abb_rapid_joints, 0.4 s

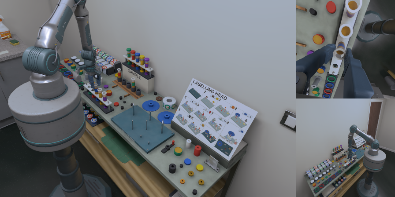R joints -27 50 128 0 3 -60, 382 179 1005, -1 0 -100, -100 5 1, 29. Torso joints 470. Base. Camera -286 -1028 1902, 57 56 -60, 71 -70 2
MoveAbsJ [-27.0,49.9,127.5,-0.1,2.7,-60.0], vmax, fine, tool0;
g_MoveTo 29.0;
Set_torso [469.7];
Set_base [0.0,0.0,0.0];

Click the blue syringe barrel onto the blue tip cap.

MoveAbsJ [-27.0,53.3,126.2,-1.2,0.4,-58.8], vmax, fine, tool0;
g_MoveTo 0.0;
Set_base [0.0,-0.2,0.0];
